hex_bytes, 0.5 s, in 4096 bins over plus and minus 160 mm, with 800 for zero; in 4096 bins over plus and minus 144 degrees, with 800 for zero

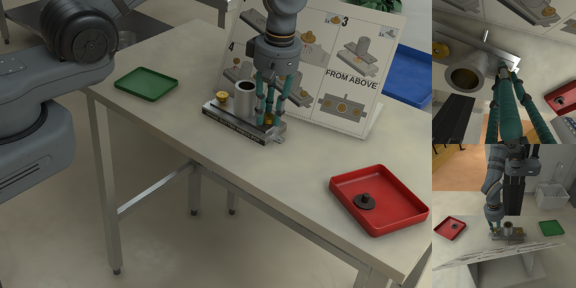R 153 672 989, -1 100 0, 90 1 43, 29. Base. Camera 722, 3 61 79, 100 -4 0

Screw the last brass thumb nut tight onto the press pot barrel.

801800804801803B85FFF800800800
